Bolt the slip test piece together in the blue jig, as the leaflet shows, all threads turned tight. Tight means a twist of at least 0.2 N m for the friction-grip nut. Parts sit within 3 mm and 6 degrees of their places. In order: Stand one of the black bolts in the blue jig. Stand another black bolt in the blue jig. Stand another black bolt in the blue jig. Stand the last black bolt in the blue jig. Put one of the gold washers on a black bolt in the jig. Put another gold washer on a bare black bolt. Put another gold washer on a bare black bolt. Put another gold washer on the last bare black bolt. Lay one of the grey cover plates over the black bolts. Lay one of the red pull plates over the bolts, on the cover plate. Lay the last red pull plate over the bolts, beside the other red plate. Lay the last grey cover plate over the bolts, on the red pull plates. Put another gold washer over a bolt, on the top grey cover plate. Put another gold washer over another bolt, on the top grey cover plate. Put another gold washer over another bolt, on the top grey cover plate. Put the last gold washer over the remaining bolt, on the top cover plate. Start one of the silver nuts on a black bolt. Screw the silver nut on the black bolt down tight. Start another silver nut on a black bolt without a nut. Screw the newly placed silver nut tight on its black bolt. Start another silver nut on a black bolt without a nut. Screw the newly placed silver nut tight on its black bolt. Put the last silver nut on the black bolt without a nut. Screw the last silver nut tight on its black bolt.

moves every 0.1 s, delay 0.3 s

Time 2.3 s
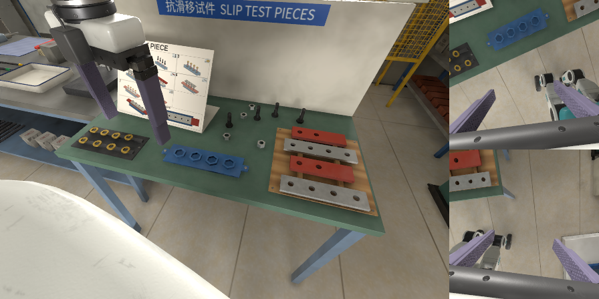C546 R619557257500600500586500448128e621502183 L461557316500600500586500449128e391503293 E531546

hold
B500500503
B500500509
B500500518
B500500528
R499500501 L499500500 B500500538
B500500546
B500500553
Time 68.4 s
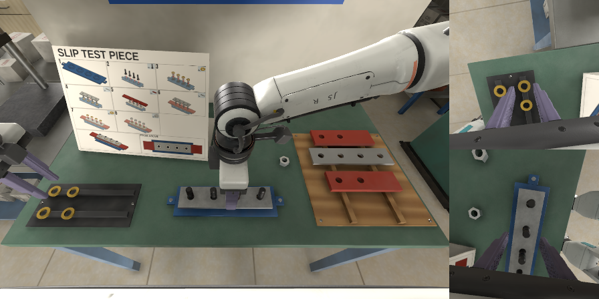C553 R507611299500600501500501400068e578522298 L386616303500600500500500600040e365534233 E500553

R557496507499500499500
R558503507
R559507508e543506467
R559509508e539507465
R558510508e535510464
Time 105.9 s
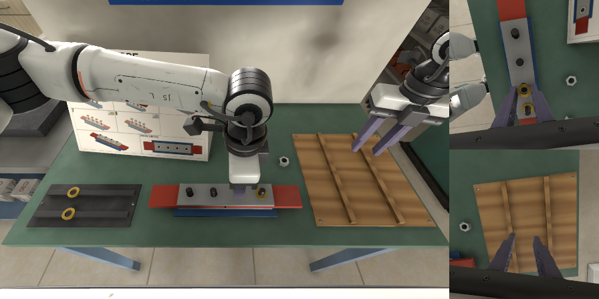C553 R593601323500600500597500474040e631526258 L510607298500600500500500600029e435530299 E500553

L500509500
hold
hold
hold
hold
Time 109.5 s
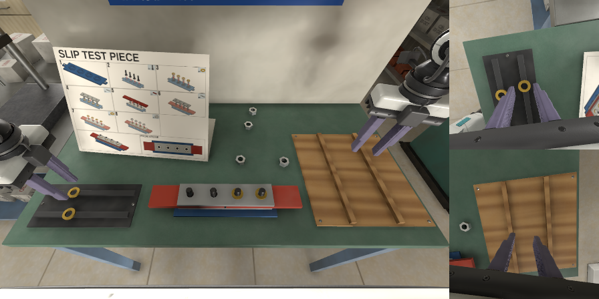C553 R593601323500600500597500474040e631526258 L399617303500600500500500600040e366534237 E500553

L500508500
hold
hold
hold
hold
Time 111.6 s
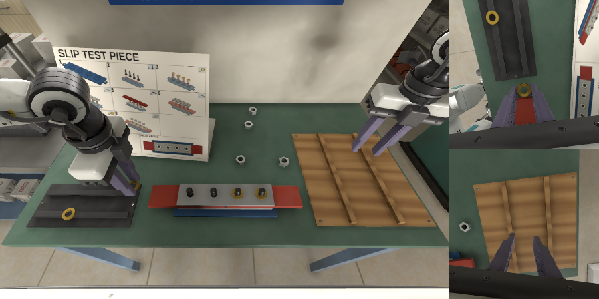C553 R593600323500600500597500474040e631526258 L449608301499600500500500600029e379530268 E500553

L561494497
L558497497
L551500497
L535505498
L520508499
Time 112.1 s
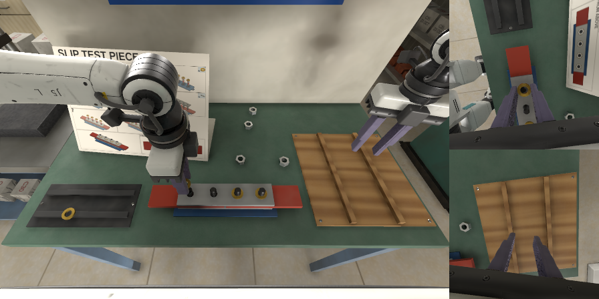C553 R593600323500600500597500474040e631526258 L478604299499600499500501600029e405528290 E500553

L508506500
hold
hold
hold
L500504500
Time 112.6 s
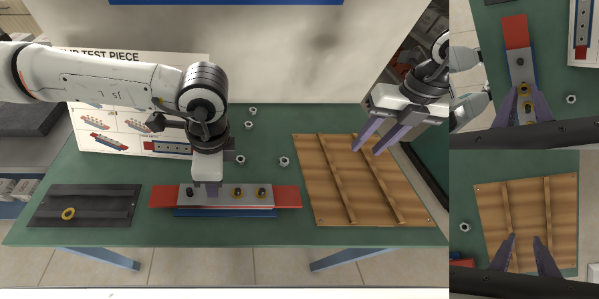C553 R593600323500600500597500474040e631526258 L495606298500600500500500600029e421530296 E500553

L500508500
L500510500
L500511500
L500514500
L500514500500500500511
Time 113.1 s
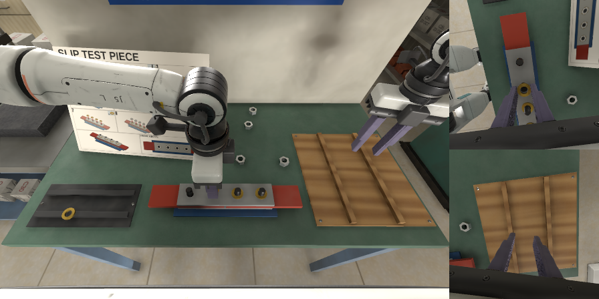C553 R593600323500600500597500474040e631526258 L495608298500600500500500600029e421531296 E500553

L500509500
hold
hold
hold
hold
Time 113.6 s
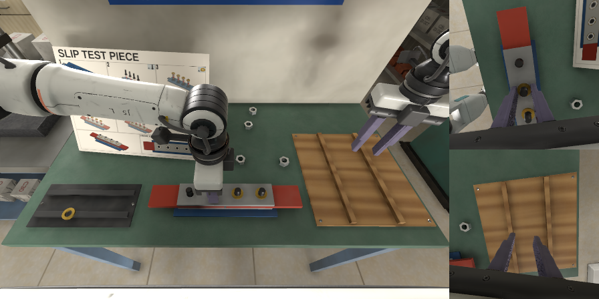C553 R593600323500600500597500474040e631526258 L495614298500600500500500600029e421534297 E500553

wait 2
R487505502500498500500 L500491500
R473510504500496500500 L499481500
R460515506500494500500 L494477500
R452518507500492500500e480501530 L486479499
R447520508500491500500e475500533 L468486497
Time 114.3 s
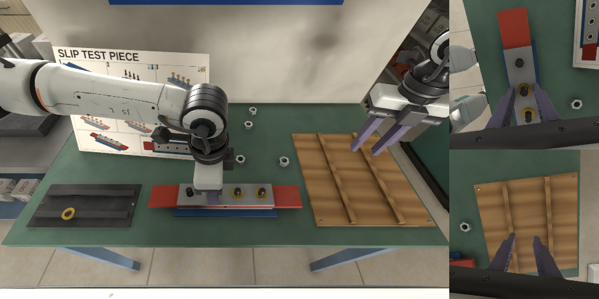C553 R591601323500600500597500475040e630526260 L495612298500600500500500600040e421533297 E500553

R447520508500492500500 L451495495e451492479
R448520507500492500500 L441501493
R451518507501492501500 L437504492500500500500
R461515506501494501500 L435509493
R473510504500496501500 L435512493
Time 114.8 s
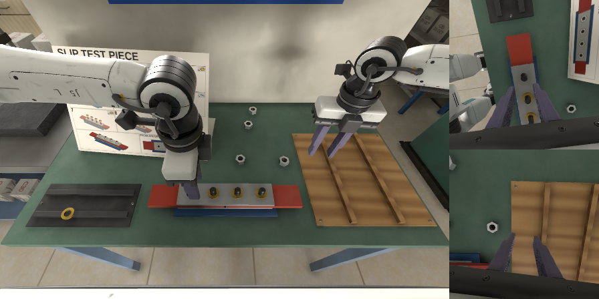C553 R569609327500600500599499488040e618526276 L485603297500600500500500600040e407527291 E500553

R486505502 L435513493
L435512493e460504440
R500500500501500500500 L435512492
L436512493
L436513493
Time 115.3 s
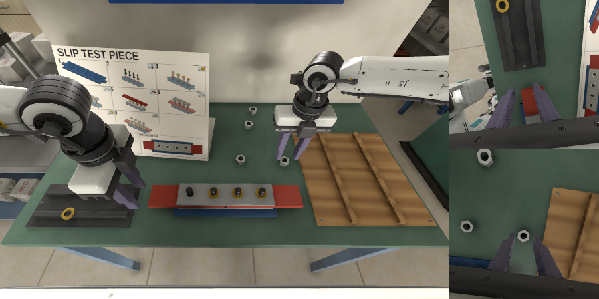C553 R548617329500600499600500498040e606530287 L447608293501600500500500600040e378531265 E500553

L438512494
L450509494
L464507496
L481504499
L494501500
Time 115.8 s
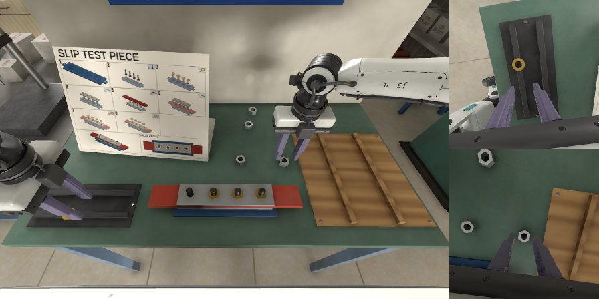C553 R548618330500600500600500498040e606530287 L413615289501600500500500600040e365534232 E500553

hold
hold
R500507500500499500500 L500506501
R500515501 L499512501
R500518500 L499515501
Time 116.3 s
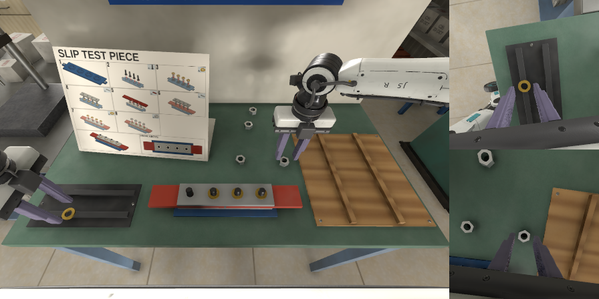C553 R548618330500600500600500498040e606530287 L403617288500600500500500600040e364534225 E500553

R500515500500500500460 L500513500500500500460
R500509500 L501508500
L500502500
hold
hold
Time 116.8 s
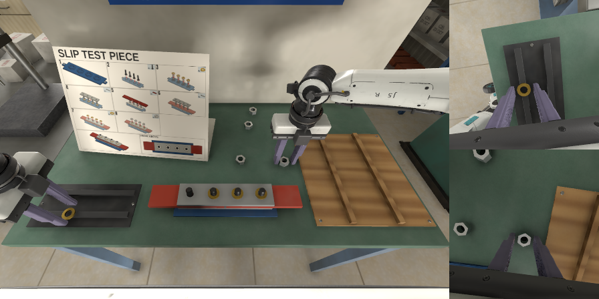C553 R548625330500600500600500499040e605533287 L402622288500600500500500600040e365535227 E500553

hold
R500498500 L500499500
R500490500 L500493500
R500481500500499500500 L502487500
R500476500500495500500 L508487501
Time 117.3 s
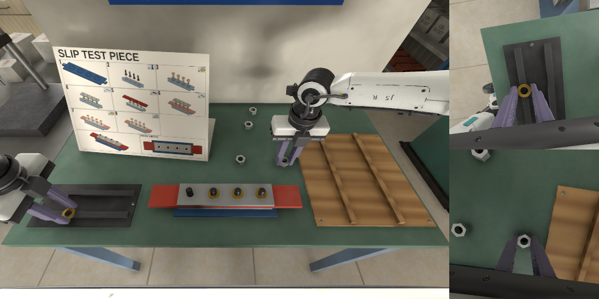C553 R548625330500600500600500499026e605534287 L402623288500600500500500600029e364535227 E500553

R500474500500488500500 L516489502
R500469500500478500500 L531490504
R500467500499470500500 L545490506
R500472500500472500500e500492499 L553489507e509495547
R500480500500480500500e501489498 L556488507e514492552
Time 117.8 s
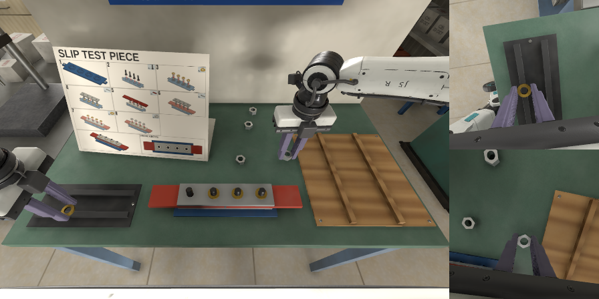C553 R548615330500600500600500508026e606529286 L406618289500600500500500600029e365534228 E500553

R500490500500490500500 L557487507
L557487507
L557488507
L558488507e537492552
R501500500500500500500 L558488508e542491549
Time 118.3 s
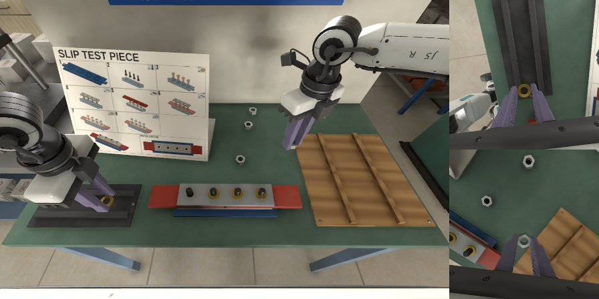C553 R547603330500600500588500547026e607524285 L434611292499600500500500600029e371532253 E500553

L557488508e546492544
L553491506
L547496505
L532503504
L518507503
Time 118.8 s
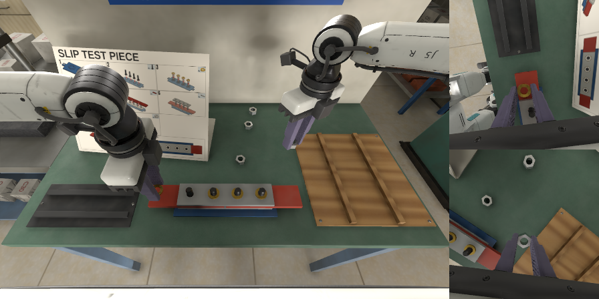C553 R548603330500600500588500547026e607524285 L465605297499600500500500600029e392528281 E500553

L507506501
hold
hold
hold
L499504500
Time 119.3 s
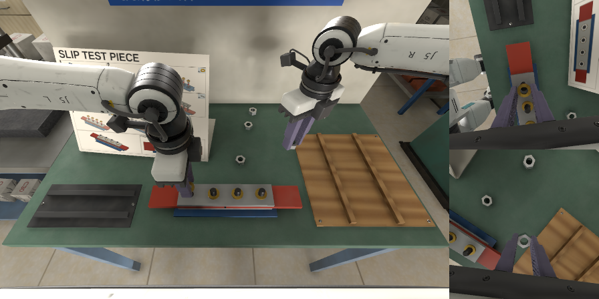C553 R548603330500600500588500547026e607524285 L480606298500600500500500600029e406529290 E500553

L499508500
L499511500
L500511500
L500513500
L500514500500500500511
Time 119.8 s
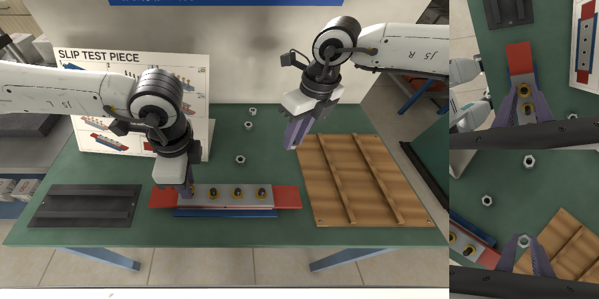C553 R548603330500600500588500547026e607524285 L480608298500600500500500600029e406530290 E500553

L500509500
hold
hold
L500500500
hold
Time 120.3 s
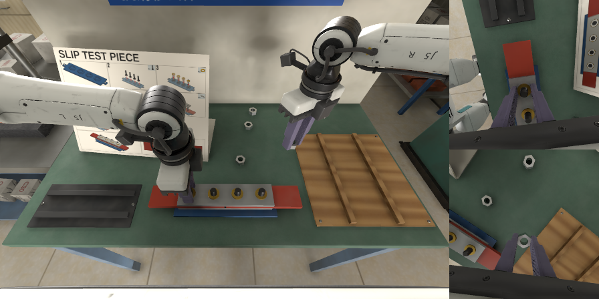C553 R548603330500600500588500547026e607524285 L480614298500600500500500600034e406534291 E500553

hold
L500491500
L500481500
L498476503500496500500
R498500498 L494477507500490500500
R490500486 L486484514500479500500e489489493
R480499472 L479492522500467500500e486493491
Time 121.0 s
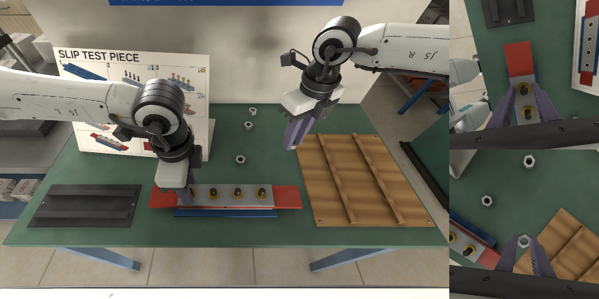C553 R548603330500600500588500547026e607524285 L480612298500600500500500600040e406532290 E500553

R470499459 L473496530500456500500e482498489
R464500451 L469496534500450500500e484497489
R464500450 L468496534500450500500
R467500454 L471496532500454500500
R476504467 L478497525500464501500
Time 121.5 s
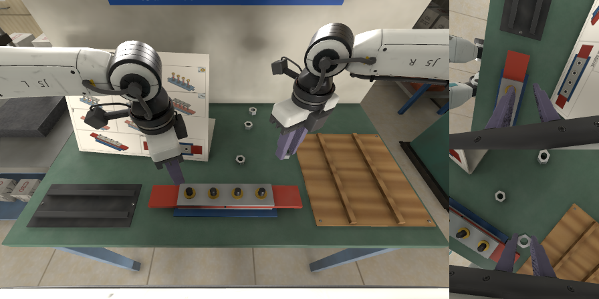C553 R540603319500600501588500547026e606523286 L471602308500600500453500588040e399527286 E500553

R486508481 L485498516500476501500
R495506492 L493499508501488501500
R499502498
hold
hold
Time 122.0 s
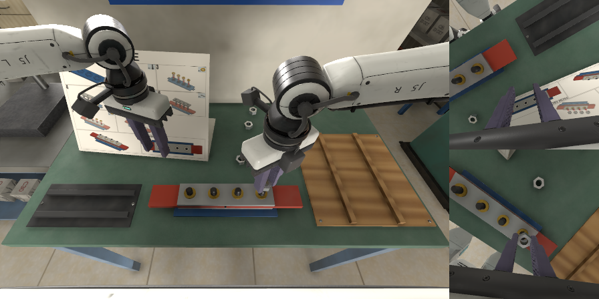C553 R526604299500600501588500547026e599522290 L458601322500600499407501536040e395527283 E500553

R500505501 L500500500
R500511500
R500513500e496504502
R500512500e496503502
R500507500
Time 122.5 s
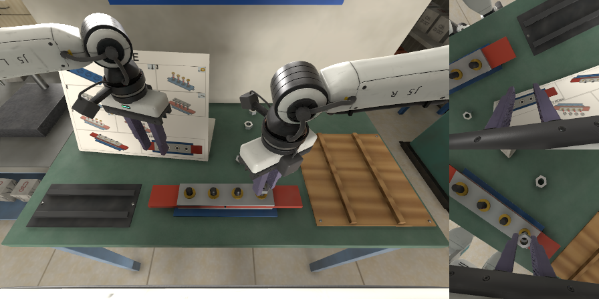C553 R525605298500600500588500547026e598523290 L457600323500600500405500530040e394527283 E500553

hold
hold
R499501500500523500500
R499501500500547500500
R499501500500556500500
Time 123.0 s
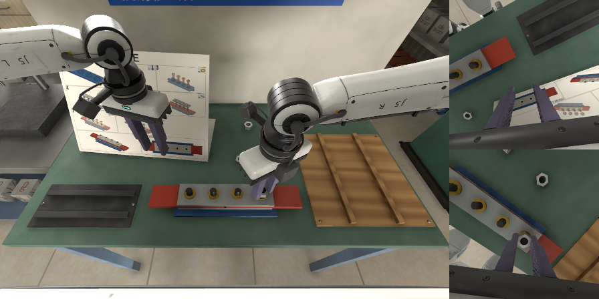C553 R525611298500600500588500547026e598525291 L457601323500600500405500530040e394527283 E500553

R499501500500557501500e501499499
R499501500500557501500
R499501500500557500500
R499501500500557500500
R499501500500557501500e499498500
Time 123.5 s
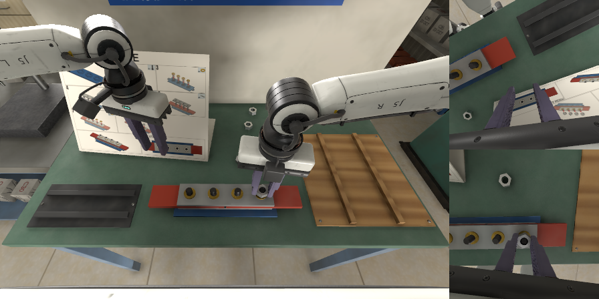C553 R525611298500600500599500484026e597525291 L457601323500600500405500530040e394527283 E500553

R499501500500557501500
R499500500500556500500
R499500500500556500500
R499500500500557500500
R499500500500557501500
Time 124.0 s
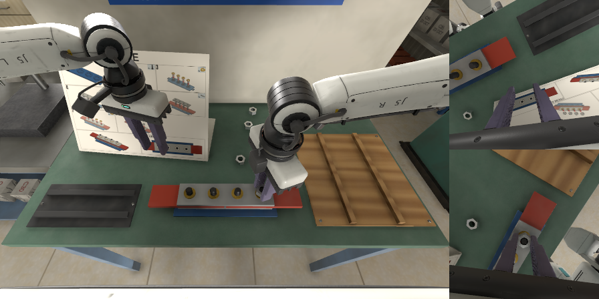C553 R525611298500600500524500403026e597525291 L457600323500600500405500530040e394527283 E500553

R499500500500556501500e501499499
R499500500500556500500
R499500500500557500500
R500500500500557500500
R500500500500557500500e501498500
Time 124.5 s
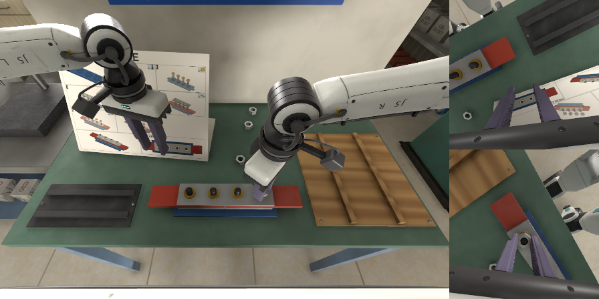C553 R525610298500600500427500431026e598525291 L457600323500600500405500530040e394527283 E500553

R500500500500557500500
R499500500500556500500
R500500500500556500500
R500500500500553500512e500499500
R500500500500533500500
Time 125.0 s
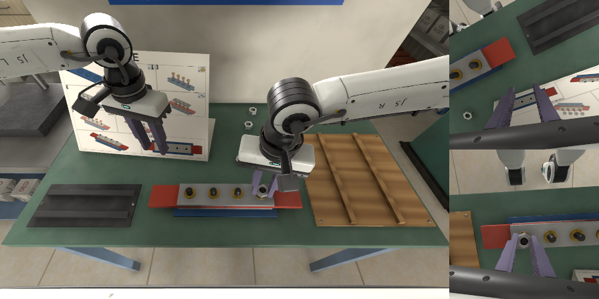C553 R525611298500600500402500520026e598525291 L457600323500600500405500530040e394527283 E500553

R500500500500512500500
hold
hold
hold
R500500500500496500500
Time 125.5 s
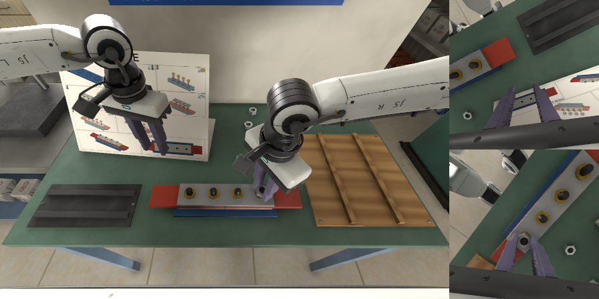C553 R525611298500600500448500585026e598525291 L457601323500600500405500530040e394527283 E500553

R500500500500476500500
R500500500500454500500
R500500500500444500500
R500500500500442500500e499498500
R500500500500441500500
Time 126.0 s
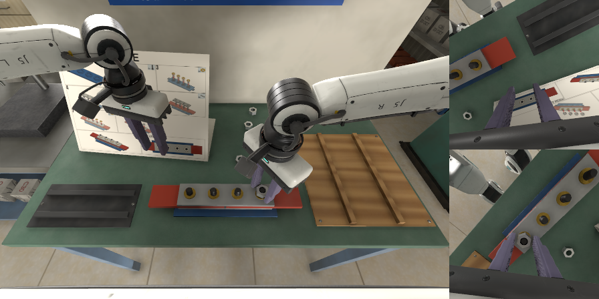C553 R525611298500600500436500577038e598526291 L457601323500600500405500530040e394527283 E500553

R499500500500441500500
R500500500500442500500
R500500500500442500500e500498500
R500500500500442500500
R500500500500442500500
